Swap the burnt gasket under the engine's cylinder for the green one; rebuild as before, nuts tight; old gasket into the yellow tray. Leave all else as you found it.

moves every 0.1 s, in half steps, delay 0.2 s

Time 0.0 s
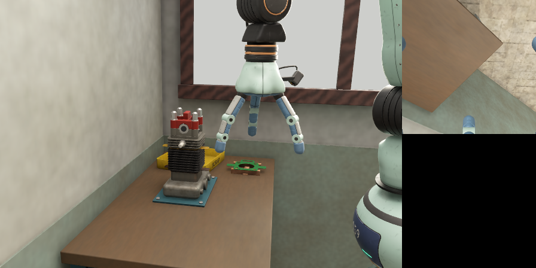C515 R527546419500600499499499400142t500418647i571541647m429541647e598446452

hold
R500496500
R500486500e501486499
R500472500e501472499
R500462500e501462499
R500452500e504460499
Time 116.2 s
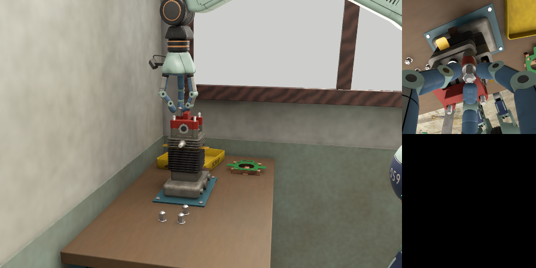C515 R484545500500600500589500546019t500482646i515509647m486510646e562456472

Rt500505500
Rt500505500i499499499m504497500
Rt500501500i497498499m501499500
Rt500505497i491495495m507496496
Rt500508495i486492492m512493492
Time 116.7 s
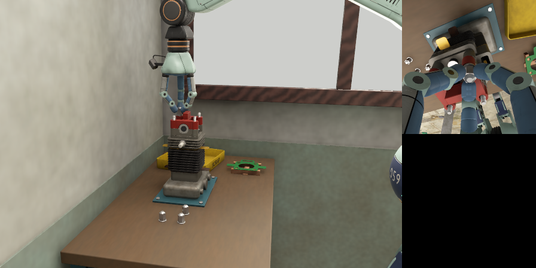C515 R484545499500600500589500546011t500487647i512507648m489507647e562456472

Ri486492492
R500500500500498500500t500508496
R500500500500486500500m511494494
R500500500500468500500
R500500500500434500500m511495494
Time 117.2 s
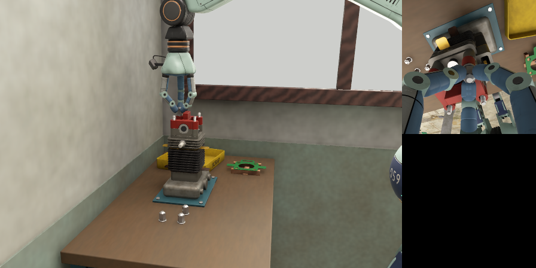C515 R484545500500600500588500548009t500488646i511507647m490506646e562456472

R500498500500404500500
R500498500499392499500m512494493
R499500499499390499500t500510495i485491491m513493492
R499500499497388500500t500511494i484490490m515492491
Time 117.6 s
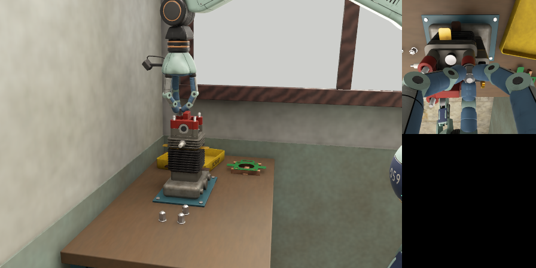C515 R484545500500600500549500587009t500488646i511507647m489506646e562456471

R500498500497386500500i484489490m516492490
R500500500499390499500t500511494
R499500499500390500500
R499498499497388500500
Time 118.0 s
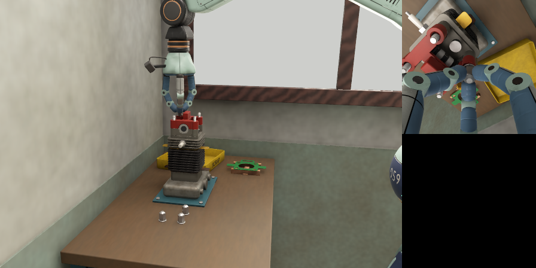C515 R484545500500600500467500594008t500488646i511506647m489506646e562456472

R499498499499388499500
R499500499500386500500
R500500497499388499500
R500498497499390499500
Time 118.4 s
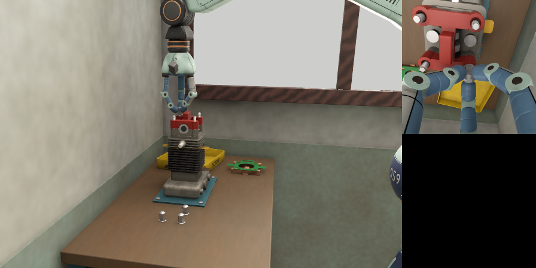C515 R484545500500600500407500537008t500488646i510506646m489505646e562456471

R500500497499390499500
R500500497497388500500
R500498497497388500500
R501500499500388500500
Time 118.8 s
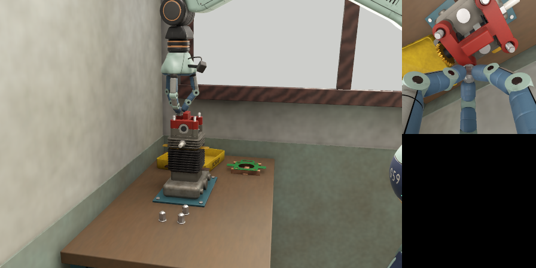C515 R484545500500600500411500455008t500488646i510506646m489505646e562456472

R500500497500388500500
R500498497499390499500
R500500500499386499500
R500500500499386499500
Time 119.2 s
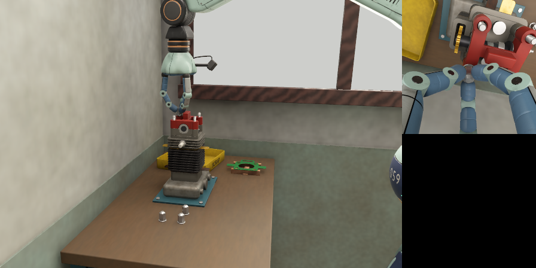C515 R484545500500600500475500403008t500487646i510505646m489505646e562456472

R501498499500390500500
R500500497499390501500
R499500499499396499500
R500498500500434500500
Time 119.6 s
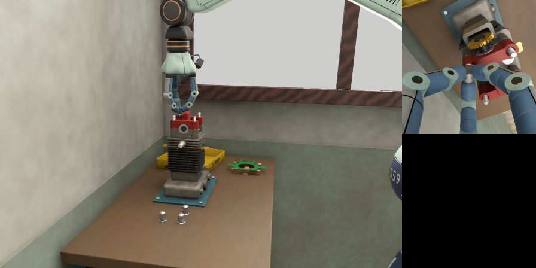C515 R484545500500600500556500417008t500487646i511505647m490505646e562455471

R500500500500476500500
Rt500511495i486492492m513495493
Rt500509496i489494494m511496495
Rt500507497i492495496m508497496
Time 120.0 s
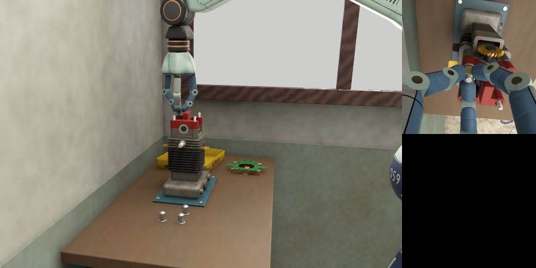C515 R484545500500600500584500446008t500488646i511506647m490505646e562456472

Rt500502499i497498499m503499499
Rt500499500i501500500m499500500
Rt500497500i502501500m497501500
Rt500496499i503502499m497502499
hold
Rt500499500i503502500
Rt500499501m498501501
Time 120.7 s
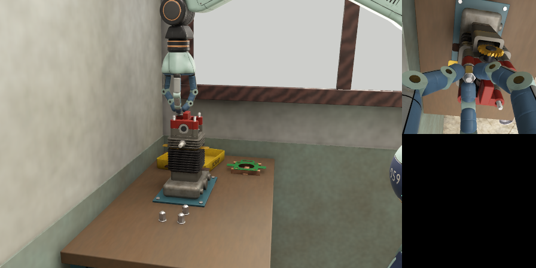C515 R484545500500600500584500446015t500484646i514507647m487507646e562456472

R500498500500504500500i501501500
R500496500500514500500m499501501
R500494500500532500500
R500492500500566500500
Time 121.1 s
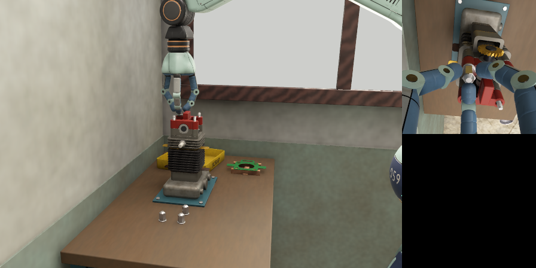C515 R484545500500600500583500444019t500483647i516509647m485508646e562456471

R500490500501596501500
R500492500501610501500
R500496500500612500500
R500500500500612500500
